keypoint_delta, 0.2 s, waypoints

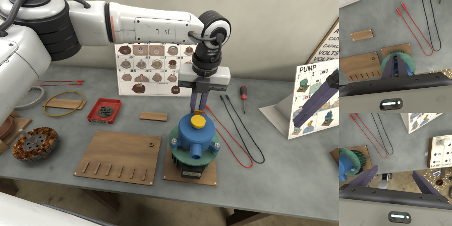R 374 283 205, 0 100 0, 93 0 -37, 128. L 90 380 346, 0 100 0, 99 0 -16, 14. Base. Head 15 48. Camera 561, 0 74 67, 100 0 0

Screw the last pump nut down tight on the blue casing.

R500500500 L500500500486500496516500503 B500500500 E501500
